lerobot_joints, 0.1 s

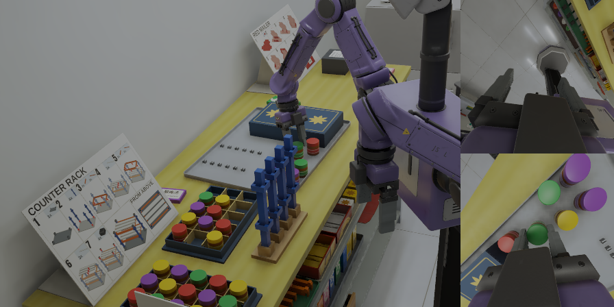R joints 167 23 -52 125 15 -50 -149, 252 -476 75, -7 24 -97, 96 28 0, 41. L joints 169 71 52 120 6 -145 105, 333 301 347, 0 0 -100, -1 -100 0, 94. Torso joints 740. Base. Camera 739 1169 1035, -14 -86 -49, -97 21 -11
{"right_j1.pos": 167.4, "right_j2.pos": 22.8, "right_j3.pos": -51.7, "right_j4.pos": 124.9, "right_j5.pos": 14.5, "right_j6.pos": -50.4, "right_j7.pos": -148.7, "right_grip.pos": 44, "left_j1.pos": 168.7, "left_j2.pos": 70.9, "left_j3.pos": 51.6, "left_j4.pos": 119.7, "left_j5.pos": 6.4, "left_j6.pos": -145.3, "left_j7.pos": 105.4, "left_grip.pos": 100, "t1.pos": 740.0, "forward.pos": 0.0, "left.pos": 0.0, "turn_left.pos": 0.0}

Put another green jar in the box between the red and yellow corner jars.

{"right_j1.pos": 168.5, "right_j2.pos": 13.9, "right_j3.pos": -48.5, "right_j4.pos": 125.3, "right_j5.pos": 22.6, "right_j6.pos": -59.0, "right_j7.pos": -145.1, "right_grip.pos": 34, "left_j1.pos": 168.5, "left_j2.pos": 71.0, "left_j3.pos": 51.6, "left_j4.pos": 119.5, "left_j5.pos": 6.2, "left_j6.pos": -145.2, "left_j7.pos": 105.2, "left_grip.pos": 100, "t1.pos": 740.0, "forward.pos": 0.0, "left.pos": 0.0, "turn_left.pos": 0.0}
